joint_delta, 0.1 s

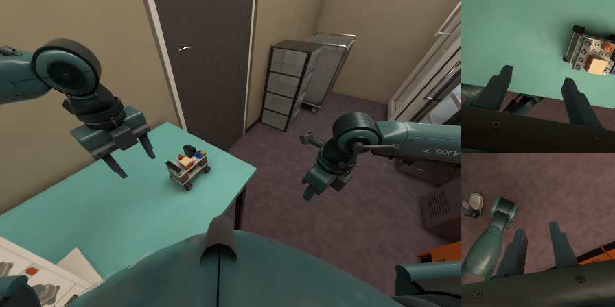R joints 96 67 -102 135 -93 84 33, 320 -242 113, 0 -1 -100, 56 -83 1, 30. L joints 111 56 -98 124 105 -92 -63, 364 208 217, 1 0 -100, 77 -64 1, 64. Torso joints 288. Base. Head -3 46. Camera 110 -4 497, 70 -4 -72, -5 -100 0

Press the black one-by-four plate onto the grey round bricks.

L510516509516515486503507 B500500500
